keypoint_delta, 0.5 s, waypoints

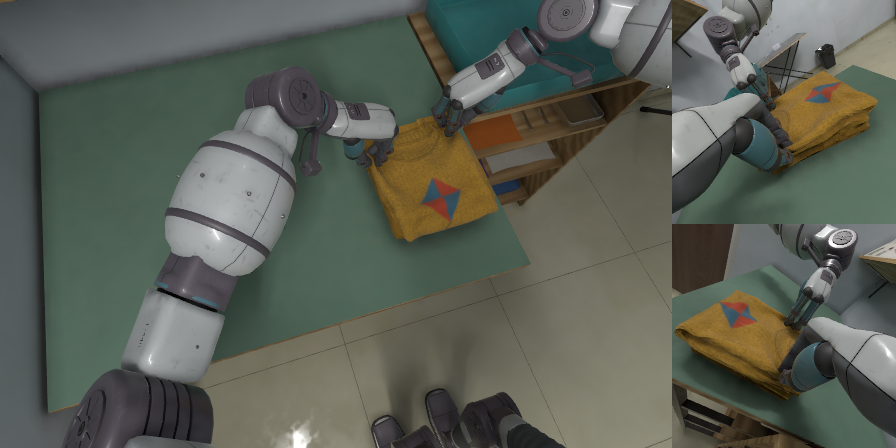R 247 650 477, -8 100 -3, -96 -9 -28, 0, tips 17 54 152, 25 65 155, 5 60 154. L 83 653 407, 16 99 6, -93 17 -34, 0, tips 22 -46 154, 30 -67 156, 5 -65 155. Base. Camera 721, 2 93 38, 100 -2 0

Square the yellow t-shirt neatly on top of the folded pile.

R500493505500501500500501500t507524490i504478491m501493497 L498494504500501499500501500t503471489i498520491m501510495 B500500500
